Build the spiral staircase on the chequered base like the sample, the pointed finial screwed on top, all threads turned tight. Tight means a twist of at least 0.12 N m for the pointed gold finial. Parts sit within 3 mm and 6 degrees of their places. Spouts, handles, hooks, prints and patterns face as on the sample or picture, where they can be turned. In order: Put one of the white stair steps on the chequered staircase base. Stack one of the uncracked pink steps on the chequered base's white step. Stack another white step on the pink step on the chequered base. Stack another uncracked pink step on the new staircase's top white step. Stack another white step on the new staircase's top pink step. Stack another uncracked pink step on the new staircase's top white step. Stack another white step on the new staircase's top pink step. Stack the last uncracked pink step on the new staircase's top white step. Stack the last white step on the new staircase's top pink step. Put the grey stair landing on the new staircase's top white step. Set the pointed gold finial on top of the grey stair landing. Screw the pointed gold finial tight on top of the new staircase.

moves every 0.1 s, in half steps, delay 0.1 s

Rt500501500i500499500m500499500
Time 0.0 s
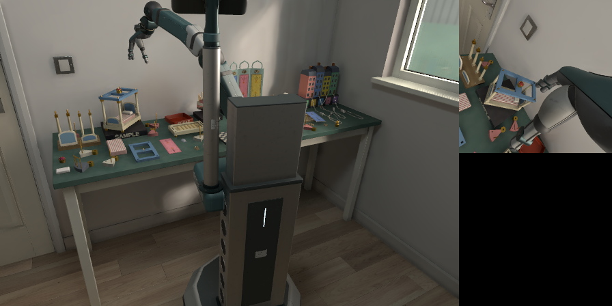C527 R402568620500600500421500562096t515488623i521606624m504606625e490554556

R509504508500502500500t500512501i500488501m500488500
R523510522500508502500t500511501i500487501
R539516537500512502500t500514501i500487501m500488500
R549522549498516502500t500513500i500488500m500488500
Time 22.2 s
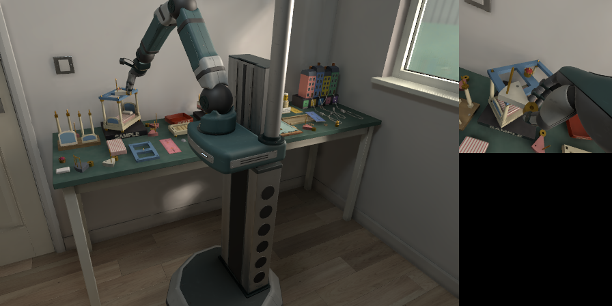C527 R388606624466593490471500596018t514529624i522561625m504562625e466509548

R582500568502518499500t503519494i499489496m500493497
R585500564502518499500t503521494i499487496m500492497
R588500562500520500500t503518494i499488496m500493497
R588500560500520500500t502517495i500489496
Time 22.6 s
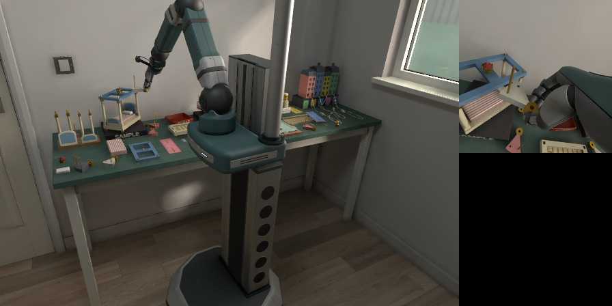C527 R405606639465593495485500599018t515529624i521562625m504562625e472509552

R591500556500518500500t502516496m501494498
R593500552502518499500
R595500548500518500500t502518495
R593500545500518500500t502521493i499488495m500493497
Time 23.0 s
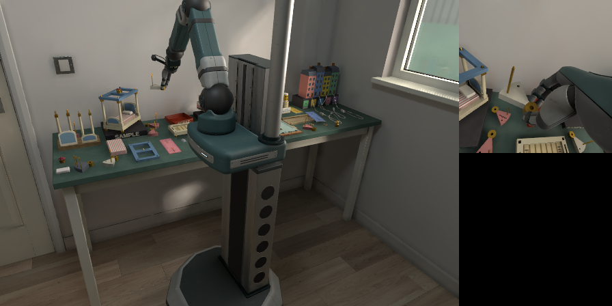C527 R424607651464593500500500600018t515528624i522561625m504562625e478509556

R590500540500518500500t502519494i499489496m500494497
R580500532500516500500t502521493i499488496m500493497
R567500523500512500500t501516495i499490497m501494498
R551500517502508499500
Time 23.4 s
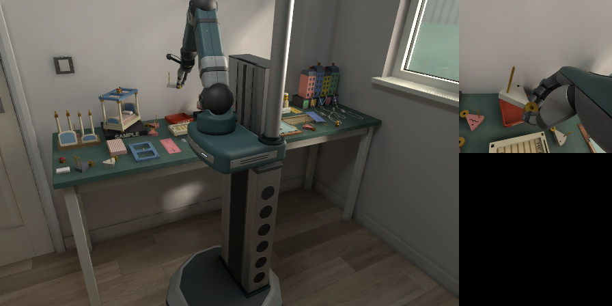C527 R443607660464593505514500599018t515529624i522561625m504562625e483510558

R536500512502506499500
R520498506
R508498502
R503500501
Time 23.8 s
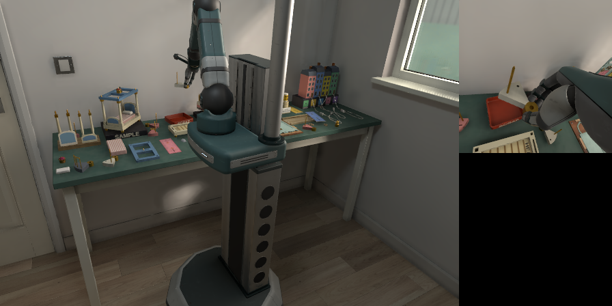C527 R451607662465593507518499598018t515529624i522562625m505562626e486510559

hold
hold
B505500499
B515500497
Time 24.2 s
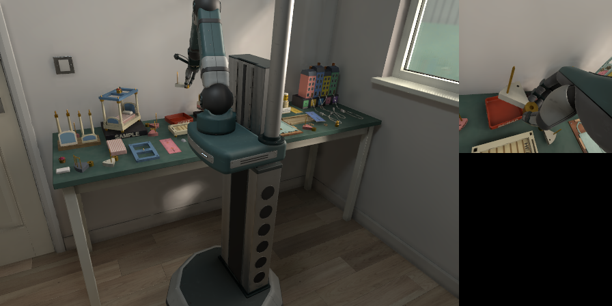C527 R451607663465593507518499598018t515529624i522562625m505562626e486510559

B526500495
B535500492
B544500490
B551499488
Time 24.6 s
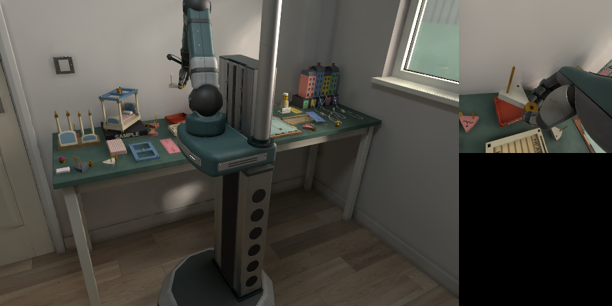C527 R442607657465593508520499598018t515529624i522562625m505562626e477510554

B557499487
B562499489
Rt503516495 B565499489
B566499487
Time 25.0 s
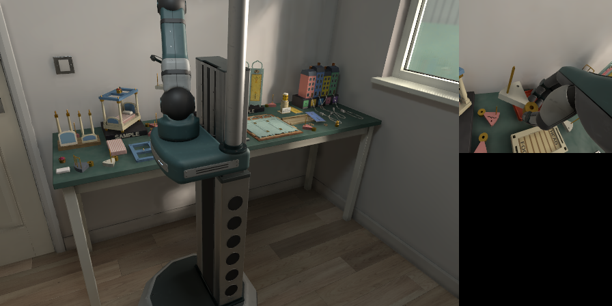C527 R425607647466593509523499597018t515529624i522562625m505562626e457510543

B566499487
B564499488
B560499489
B554499490
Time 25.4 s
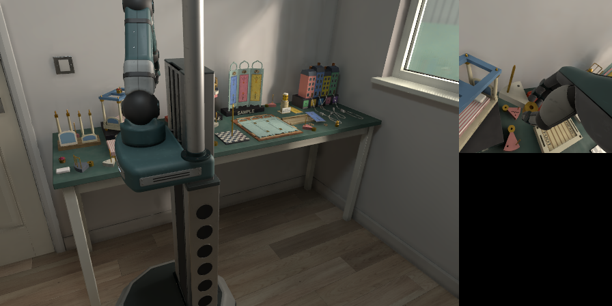C527 R405607636466594511527499596018t516529624i522562625m505562626e432510531

B547500492
B540500493
B531500493
Rt501516496 B521500495
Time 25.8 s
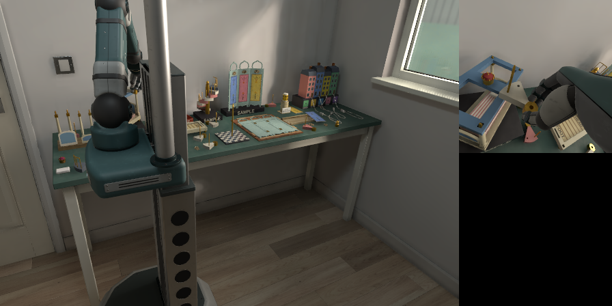C527 R390607629467594511530499595018t516529624i522562625m505562626e414510523

B510500498
B502500496
B499500488
B500500476
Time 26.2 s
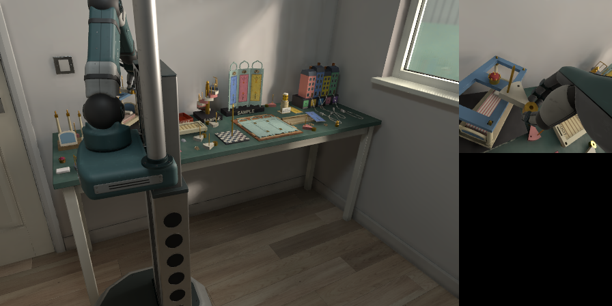C527 R389607629467594512531499595018t516528624i522561625m505562626e409510521

R500500500 B500500464
B500500454
B500500445
B500500438
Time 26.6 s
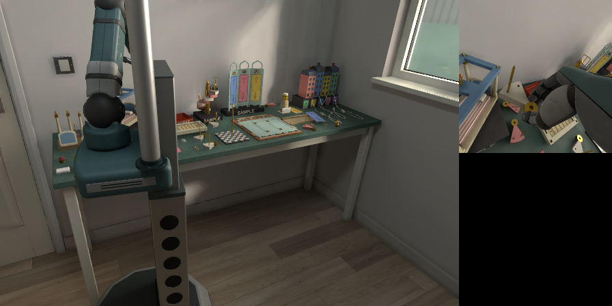C527 R407607632468594516542499591018t516528624i522561625m505562626e414510523

R500498500 B500500432
B500500427
B500500424
R501500498 B500500423
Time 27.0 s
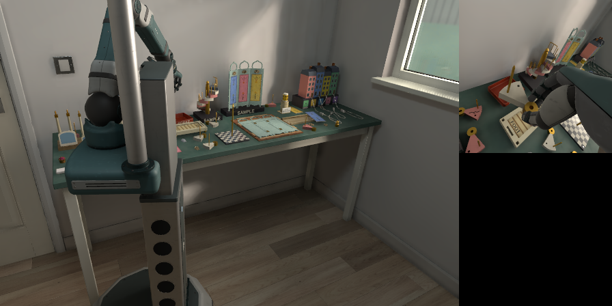C527 R440607634472594522561499580018t516528624i522561625m505562626e423510525

B500500424
B500500427
B500500433
B500500439
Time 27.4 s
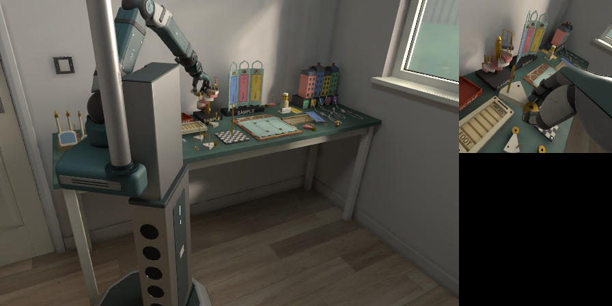C527 R475607627478594528577499564018t516528624i522561625m505562626e433510525

B500500446
R500500500 B500500456
B500500467
R498498500 B500500478
